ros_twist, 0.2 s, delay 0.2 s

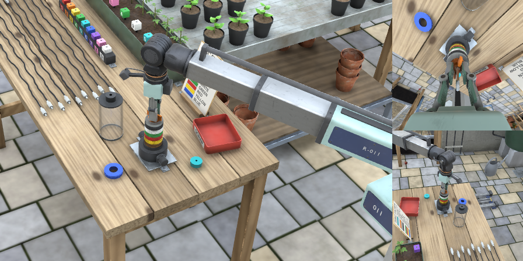R 518 -649 168, 0 0 -100, -71 -71 0, 18. Base. Camera 1253 625 1421, -43 -61 -67, -85 52 7

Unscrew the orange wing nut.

twist: {linear: {x: 0.000, y: 0.000, z: 0.000}, angular: {x: 0.00, y: 0.00, z: 2.12}}
gripper: {position: 0.000}
cmd_vel: {linear: {x: 0.000, y: 0.000}, angular: {z: 0.00}}
